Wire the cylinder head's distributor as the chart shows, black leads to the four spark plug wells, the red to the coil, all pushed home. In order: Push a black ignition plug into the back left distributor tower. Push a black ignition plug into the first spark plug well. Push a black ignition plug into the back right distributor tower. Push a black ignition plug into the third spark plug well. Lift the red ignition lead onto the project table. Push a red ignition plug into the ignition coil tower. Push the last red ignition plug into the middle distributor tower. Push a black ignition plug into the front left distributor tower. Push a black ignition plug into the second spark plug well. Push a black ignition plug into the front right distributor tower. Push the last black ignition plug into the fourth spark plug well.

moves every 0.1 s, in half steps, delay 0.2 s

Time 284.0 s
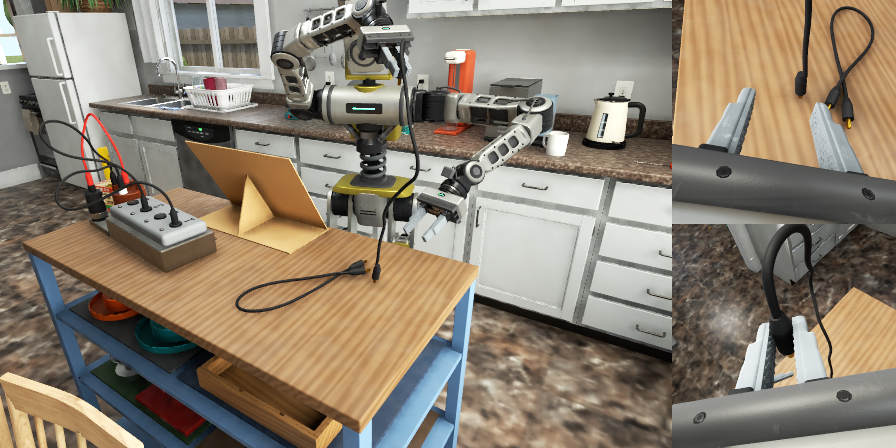C524 R536522488527554420405500468016e467513574 L545614484432550446438500578050e636559553

hold
hold
hold
hold
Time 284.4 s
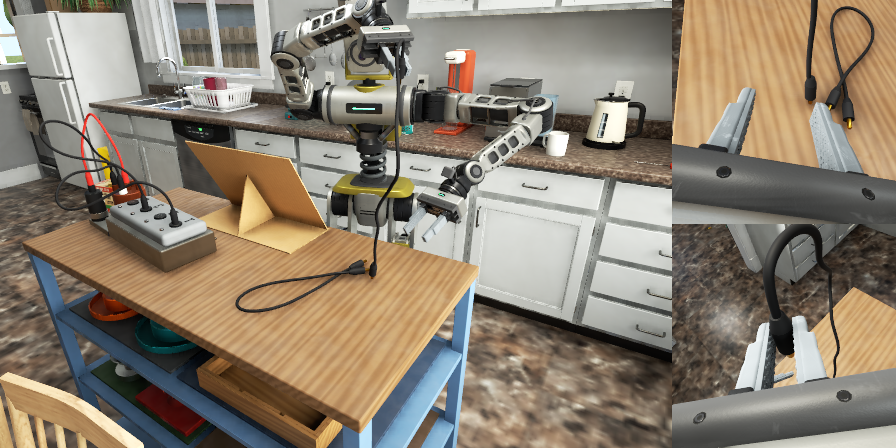C524 R536522488527554420405500468016e467513574 L545614484432550446438500578050e636559553

hold
hold
hold
hold
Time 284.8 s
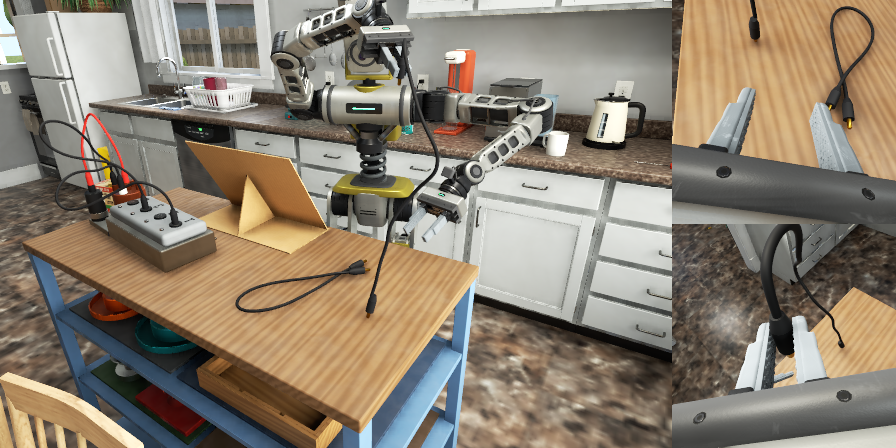C524 R536522488527554420405500468016e467513574 L545614484432550446438500578050e636559553

hold
hold
hold
hold
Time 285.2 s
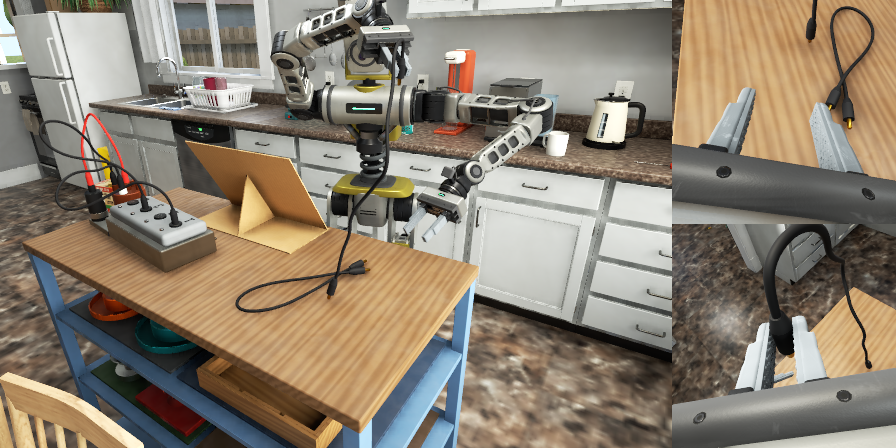C524 R536522488527554420405500468016e467513574 L545614484432550446438500578050e636559553

hold
hold
hold
hold
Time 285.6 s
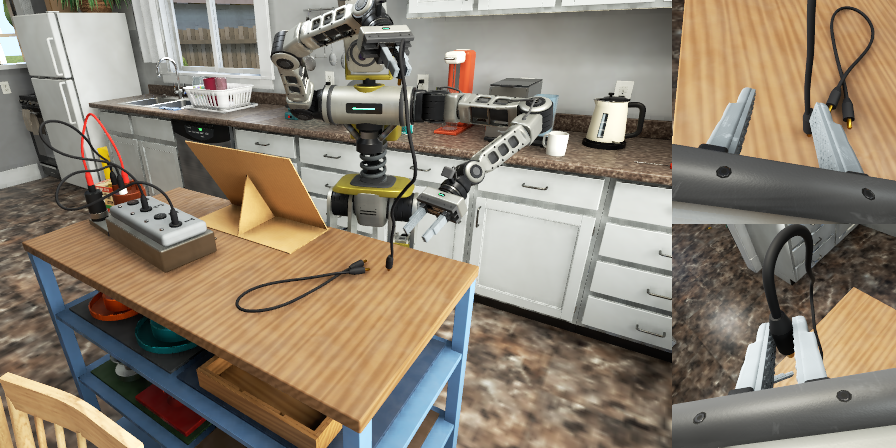C524 R536522488527554420405500468016e467513574 L545614484432550446438500578050e636559553

hold
hold
hold
hold
